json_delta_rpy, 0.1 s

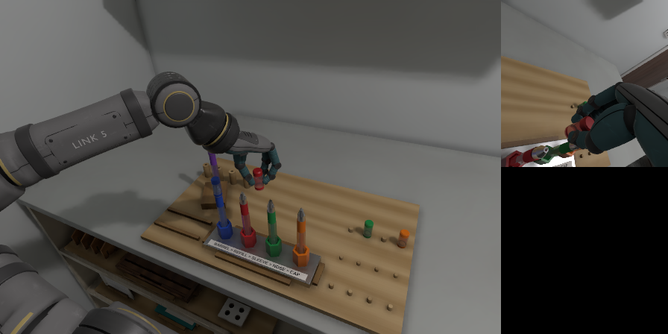R 414 7 999, 3 -2 -100, 72 -69 3, 9, tips 12 28 104, 20 48 106, 5 50 105. Base. Camera 23 -215 1354, 69 42 -59, 46 -89 -9

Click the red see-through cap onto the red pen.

{"arm": {"position": {"x": -3.1, "y": 7.7, "z": -1.2}, "rotation": {"roll": 0.0, "pitch": -0.3, "yaw": -0.4}, "grip": 0.00}}
